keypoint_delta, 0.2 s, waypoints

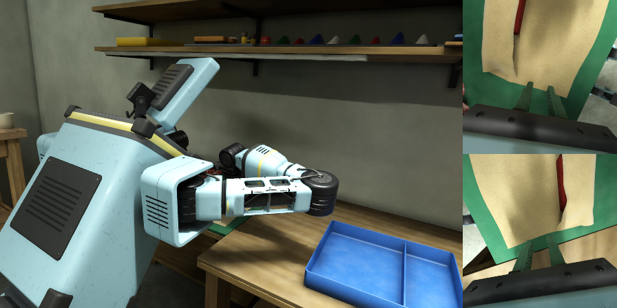R 36 465 976, 8 97 21, 54 -22 81, 28. L -158 460 1102, 16 98 15, -54 21 -81, 28. Base. Camera 513, 1 27 96, 100 -5 0

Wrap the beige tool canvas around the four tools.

R499487497486500477487510479 L499489497486499478487509480 B500500500
